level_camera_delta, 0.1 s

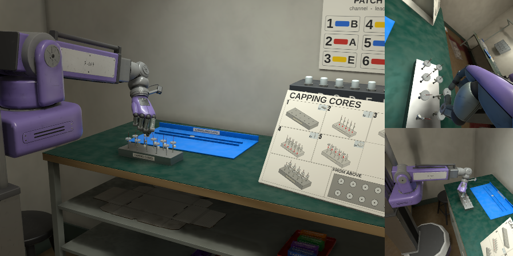R -160 457 1595, -13 99 -5, 42 1 -91, 0, tips 18 34 104, 18 61 105, 7 32 70, -8 28 64, -17 31 57. Base. Camera 1341, 0 26 97, 100 0 0

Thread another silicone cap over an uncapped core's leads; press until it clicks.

R500510500502500490501t500504497i501495497m500500501r500500499l500500501 B500500500
